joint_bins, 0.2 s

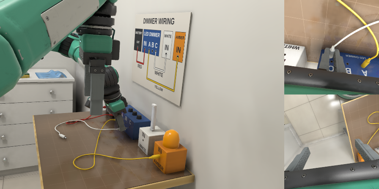R joints 60 64 -41 125 -88 115 -124, 450 -337 288, 0 0 -100, 0 100 0, 110. L joints 75 27 -98 99 -126 76 -94, 612 82 49, 33 4 -94, -13 99 0, 10. Torso joints 665. Base. Camera 396 -806 424, 30 92 -25, 95 -29 8

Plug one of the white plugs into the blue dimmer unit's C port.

128 128 128 128 128 128 128 255 128 128 128 128 128 128 129 1 128 128 128 128
